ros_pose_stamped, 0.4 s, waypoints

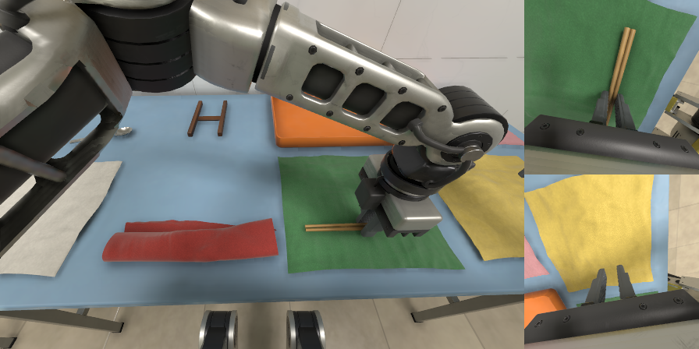R 331 -454 92, 0 0 -100, -100 -3 0, 20. L 287 -185 15, 0 0 -100, -100 -3 0, 14. Base. Head 0 49. Camera 118 0 343, 66 0 -75, 0 -100 0
right_pose: {position: {x: 0.3312, y: -0.4539, z: 0.0919}, orientation: {x: 0.717, y: -0.697, z: 0.001, w: 0.001}}
right_gripper: {position: 0.0200}
left_pose: {position: {x: 0.2874, y: -0.1852, z: 0.0152}, orientation: {x: -0.717, y: 0.697, z: 0.000, w: 0.002}}
left_gripper: {position: 0.0137}
base: {forward: 0.0000, left: 0.0000, turn_left: 0.000}
head: {pan: 0.000, tilt: 0.849}

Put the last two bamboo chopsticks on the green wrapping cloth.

left_pose: {position: {x: 0.2875, y: -0.1853, z: 0.0150}, orientation: {x: -0.716, y: 0.698, z: 0.000, w: 0.001}}
left_gripper: {position: 0.0287}
head: {pan: -0.001, tilt: 0.850}
